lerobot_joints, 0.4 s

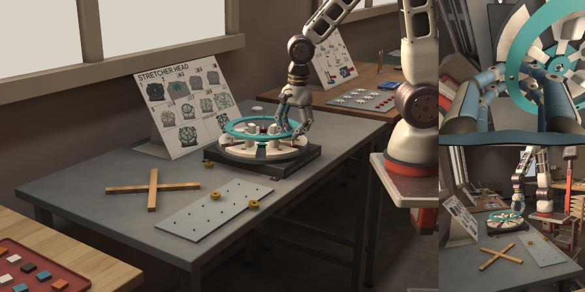R joints 3 5 136 -2 36 31, 654 -24 107, 5 -3 -100, 85 -53 6, 18, tips 19 -15 146, 18 18 146, -18 18 146, -18 -15 145. Torso joints 373. Base. Camera 771 1427 584, 7 -94 -34, -100 -7 -2
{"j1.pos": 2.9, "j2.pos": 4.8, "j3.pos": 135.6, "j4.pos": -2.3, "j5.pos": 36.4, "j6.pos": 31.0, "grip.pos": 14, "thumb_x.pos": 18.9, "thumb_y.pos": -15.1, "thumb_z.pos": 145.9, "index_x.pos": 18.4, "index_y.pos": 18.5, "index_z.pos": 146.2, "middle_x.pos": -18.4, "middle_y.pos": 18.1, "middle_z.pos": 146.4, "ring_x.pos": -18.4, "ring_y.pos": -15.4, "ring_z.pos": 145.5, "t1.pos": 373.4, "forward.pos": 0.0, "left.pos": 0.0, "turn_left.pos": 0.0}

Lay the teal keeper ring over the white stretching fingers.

{"j1.pos": 2.3, "j2.pos": 5.4, "j3.pos": 136.2, "j4.pos": -4.0, "j5.pos": 34.8, "j6.pos": 32.4, "grip.pos": 2, "thumb_x.pos": 17.9, "thumb_y.pos": 8.9, "thumb_z.pos": 133.9, "index_x.pos": 19.4, "index_y.pos": -19.5, "index_z.pos": 124.2, "middle_x.pos": -17.4, "middle_y.pos": -19.9, "middle_z.pos": 123.4, "ring_x.pos": -17.4, "ring_y.pos": 17.7, "ring_z.pos": 127.5, "t1.pos": 373.4, "forward.pos": 0.1, "left.pos": 0.1, "turn_left.pos": 0.0}
